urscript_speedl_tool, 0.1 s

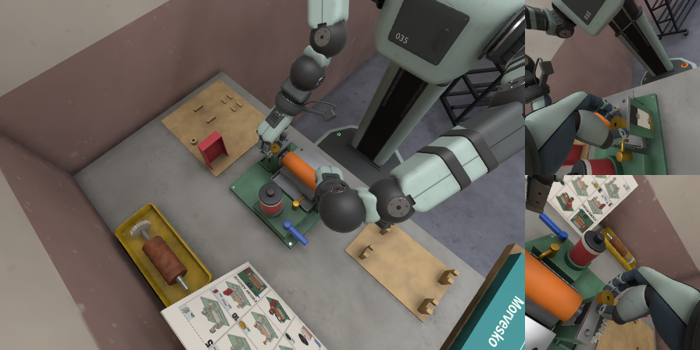R 3 567 343, -1 100 0, -79 0 -61, 19, tips 13 22 105, 21 55 106, 5 54 105, -8 36 47. L 123 567 219, -1 100 0, -9 0 -100, 19, tips 14 -23 104, 20 -54 105, 5 -55 105, -8 -36 47. Base. Camera 715, -4 90 43, 100 5 0

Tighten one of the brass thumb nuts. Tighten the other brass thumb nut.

speedl(in_tool([0.000, 0.000, 0.000, 0.00, -0.01, 1.79]), a=5) # right
rq_move(241) # right
set_thumb([0.000, 0.000, 0.000]) # right
set_index([0.000, 0.000, 0.000]) # right
set_middle([0.000, 0.000, 0.000]) # right
set_ring([0.000, 0.000, 0.000]) # right
speedl(in_tool([0.003, 0.007, 0.003, 0.00, -0.04, 1.73]), a=5) # left
rq_move(242) # left
set_thumb([0.000, 0.000, 0.000]) # left
set_index([0.000, 0.000, 0.000]) # left
set_middle([0.000, 0.000, 0.000]) # left
set_ring([0.000, 0.000, 0.000]) # left
set_base([0.000, 0.000, 0.00])
